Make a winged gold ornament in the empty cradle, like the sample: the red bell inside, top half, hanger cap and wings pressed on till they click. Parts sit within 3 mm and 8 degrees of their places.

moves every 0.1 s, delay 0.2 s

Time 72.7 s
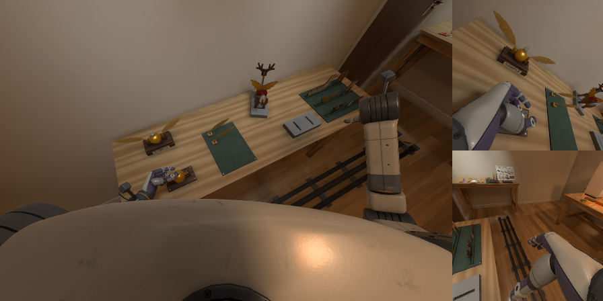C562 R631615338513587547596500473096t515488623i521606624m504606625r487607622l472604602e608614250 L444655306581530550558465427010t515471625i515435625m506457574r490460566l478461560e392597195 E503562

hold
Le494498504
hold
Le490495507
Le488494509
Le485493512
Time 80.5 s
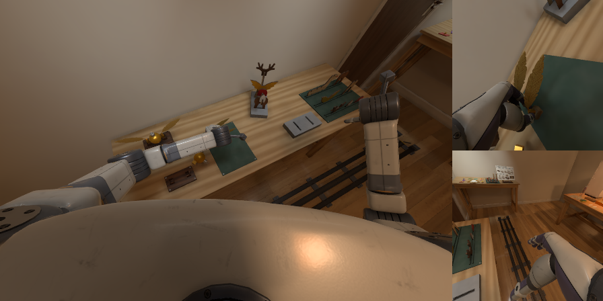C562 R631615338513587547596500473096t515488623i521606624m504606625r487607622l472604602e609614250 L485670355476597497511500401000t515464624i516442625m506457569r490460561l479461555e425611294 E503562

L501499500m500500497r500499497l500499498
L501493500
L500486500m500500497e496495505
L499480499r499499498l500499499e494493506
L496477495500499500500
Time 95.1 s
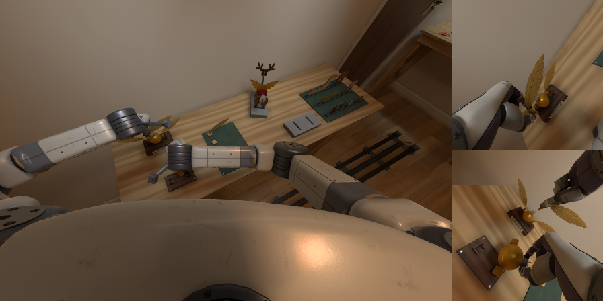C562 R453646316514598510430502572006t516531624i516560625m507545563r490542556l478542551e548605297 L420630337478597496523501403000t516464624i516442625m507455563r490457556l478459551e368575266 E503562

R493497491511480492500e494506494
R493498489512480493500e497513488
R493498489513480494500e499514487
R494499489513480494500e502514486
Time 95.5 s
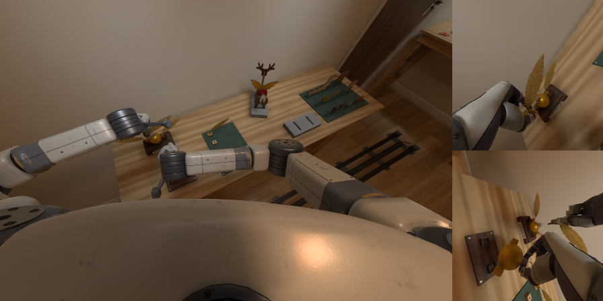C562 R450645313521593531413503550006t516531624i516560625m507545563r490542556l478542551e544603298 L420630337478597496523501403000t516464624i516442625m507455563r490457556l478459551e368575266 E503562

R496500490513480495500e505515486
R496502490514480496500e508516485 L500500500
R497503491515480497500t501514496i501489497r500501500e511516484
R498504491515480498500e514516483
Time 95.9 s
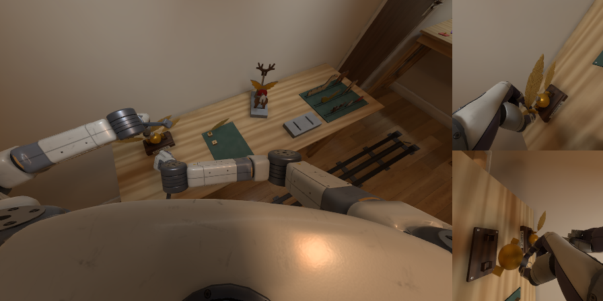C562 R448644310515583553403503523006t516531624i516560625m507545563r490542556l478542551e545609293 L420630337478597496523501403000t516464624i516442625m507455563r490457556l478459551e368575267 E503562

R498505491515480499500e518514485
R499507491514481501500e519507493
R499509492514481502500e520500502
R500512494514480502500
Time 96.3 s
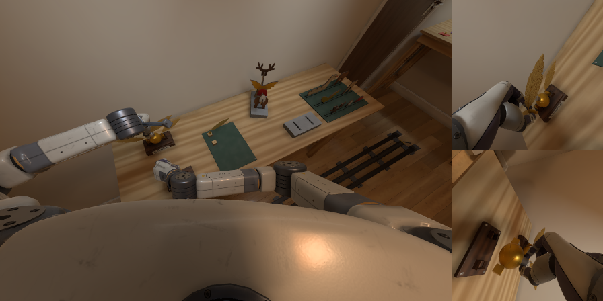C562 R446645307499569572400503496006t516532624i515562625m507545563r490543556l478542551e550615286 L420630337478597496523501403000t516464624i516442625m507455563r490457556l478459551e368575267 E503562

R501515495513481502500
R502517497510485503500
R501516499507490502500t500512496i502487496
R501510500
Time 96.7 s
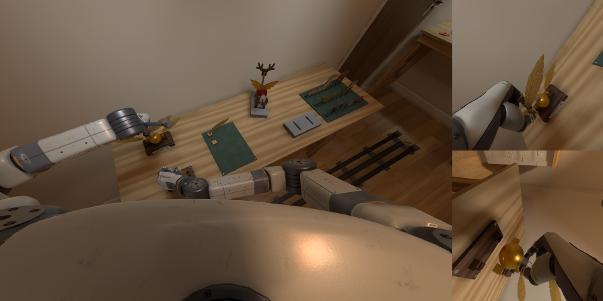C562 R445650304477554581405504470006t516532624i515562625m507545563r490543556l478542551e558615287 L420630337478597496523501403000t516464624i516442625m507455563r490457556l478459551e368575266 E503562

R500504500
hold
hold
hold
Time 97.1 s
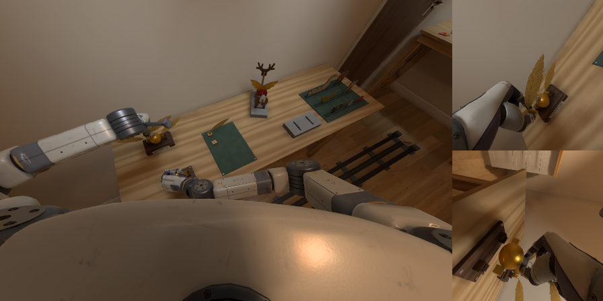C562 R445653304471550582407504464006t516532624i515562625m507545563r490543556l478542551e561615287 L420630337478597496523501403000t516464624i516442625m507455563r490457556l478459551e368575267 E503562

hold
hold
R500503500503499502500
R501507501507498504500
R502510500510497505500
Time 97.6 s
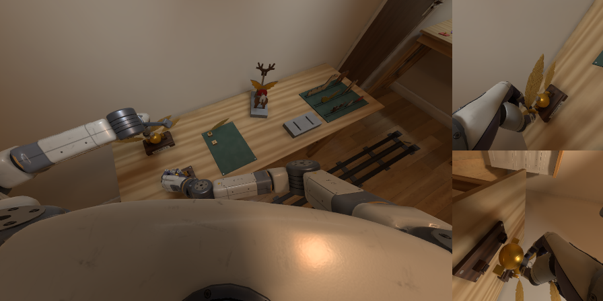C562 R445653304471550582407504464006t516532624i515562625m507545563r490543556l478542551e561615287 L420630337478597496523501403000t516464624i516442625m507455563r490457556l478459551e368575267 E503562

R502510500512496506500
R502509500511497506500
R502509500509498505500
R500505500505498503500
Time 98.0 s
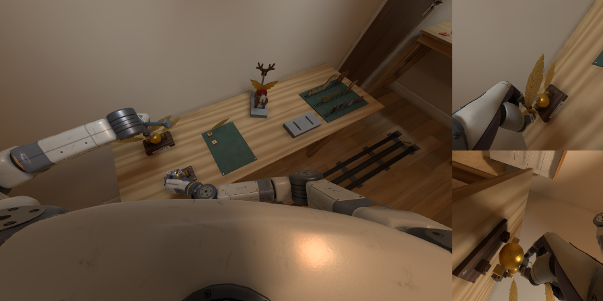C562 R445657305464536586408502461006t516532624i515562625m507545563r490543556l478542551e564620280 L420630337478597496523501403000t516464624i516442625m507455563r490457556l478459551e368575267 E503562

hold
R500500501
hold
hold
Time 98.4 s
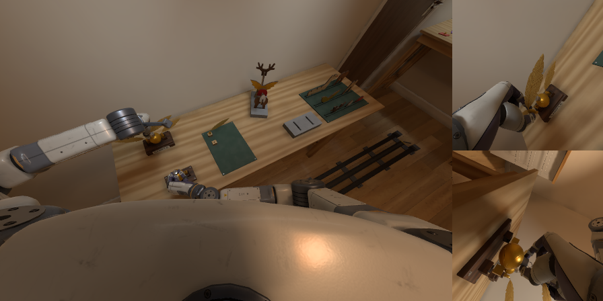C562 R445658305461529587409502459006t516532624i515562625m507545563r490543556l478542551e566623274 L420630337478597496523501403000t516464624i516442625m507455563r490457556l478459551e368575267 E503562

hold
hold
R501501500502501500500
R501503499503501501500
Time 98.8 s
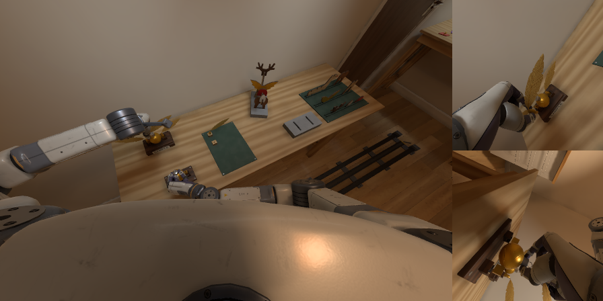C562 R445658305461529587409502459006t516532624i515562625m507545563r490543556l478542551e566623274 L420630337478597496523501403000t516464624i516442625m507455563r490457556l478459551e368575267 E503562

R501505499
R500505499501500500500
R500505500
R500504500
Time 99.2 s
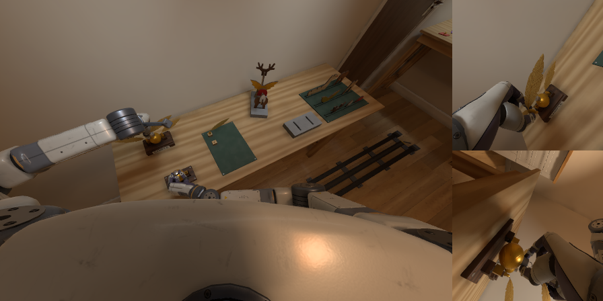C562 R446659305462526589408502460006t516532624i515562625m507545563r490543556l478542551e566624271 L420630337478597496523501403000t516464624i516442625m507455563r490457556l478459551e368575267 E503562

R500504500
R500503500
R500503500
R500502500
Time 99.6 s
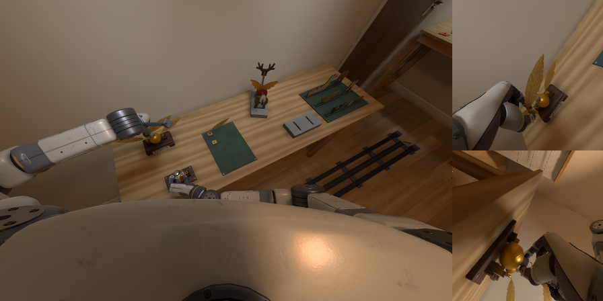C562 R446661305462526589408502460006t516532624i515562625m507545563r490543556l478542551e566625270 L420630337478597496523501403000t516464624i516442625m507455563r490457556l478459551e368575266 E503562

hold
Lt500489497
hold
hold
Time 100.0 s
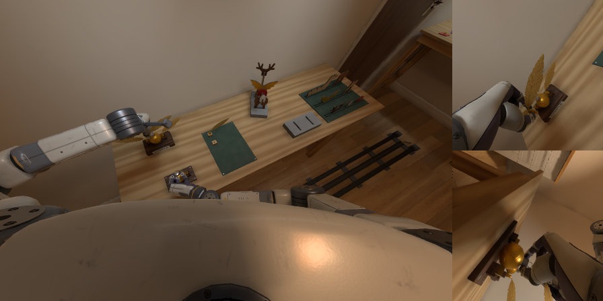C562 R446662305462526589408502460006t515532624i515562625m507545563r490543556l478542551e565625270 L420630337478597496523501403000t516464624i516442625m507455563r490457556l478459551e368575267 E503562

hold
Rt500506498i501493498
Rt500501500i500499500
Rt500498500i500502500
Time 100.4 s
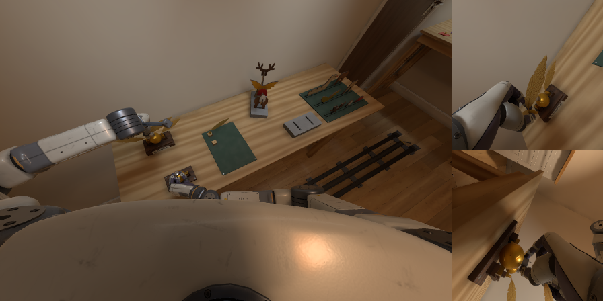C562 R446662305462526589408502460007t515531624i515562625m507545563r490543556l478542551e565625270 L420630337478597496523501403000t515464624i516442625m507455563r490457556l478459551e368575267 E503562

Rt500496500i500504500
Rt500490500i500511500m500500502r500499502l500499501
Rt500490500m500497504r500500504l500500503
Rt500494501m500498508r500499504l500499504
Rt500498500m500499507r500498507
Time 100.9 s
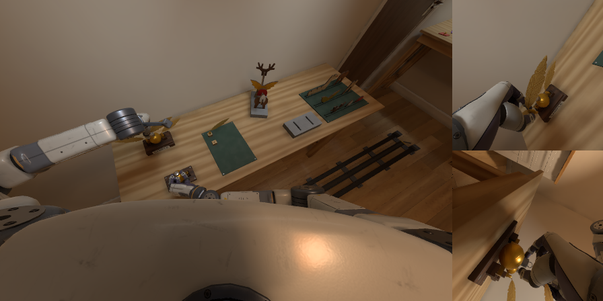C562 R446662305462526589408502460017t515525624i515569626m507545564r490542557l478541552e565625270 L420630337478597496523501403000t515464624i516442625m507455563r490457556l478459551e368575267 E503562

Rm500501506l501498505 Lt502489496i501511496
Ri500499500m500501504l501498503
R500496500r500500502l501499503
R500489500
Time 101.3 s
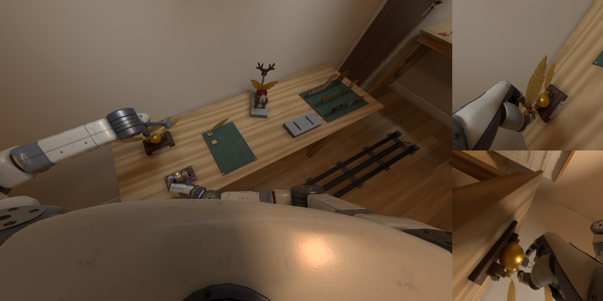C562 R446662305462526589408502460022t515521624i515574626m507543572r490540564l478540557e565625270 L420630337478597496523501403000t515464624i516442625m507455563r490457556l478459551e368575267 E503562

R500481500r500500501l500500501e503493514
R500475500l500500501e504490518
R500474500
R500477500
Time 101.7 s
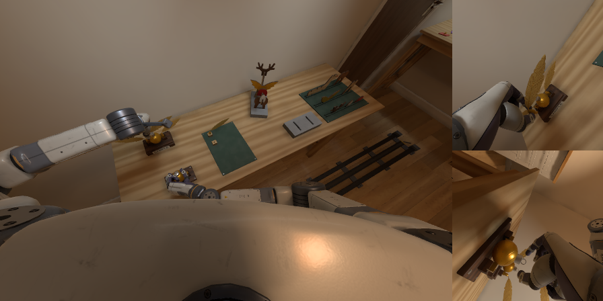C562 R446656305462526589408502460022t515521624i515573626m507543574r490540566l478539559e566624272 L420630337478597496523501403000t516464624i516442625m507455562r490457556l478459551e368575267 E503562

R500485500
R500493500
hold
hold
